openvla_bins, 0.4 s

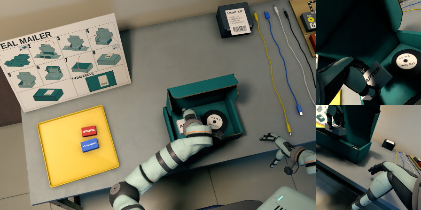R 387 166 1328, -42 41 81, -22 -91 35, 81, tips 13 -11 103, 18 89 104, 3 90 105. L 110 66 1303, 0 36 93, 24 91 -35, 44, tips 13 -9 105, 17 -65 105, 3 -66 105. Base. Camera 2143, 0 -35 -94

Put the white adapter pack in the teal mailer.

128 128 128 128 128 128 255 128 128 128 128 128 128 128 128 128 127 136 172 128 128 128 91 127 128 128 128 128 128 128 128 128 128 128 128
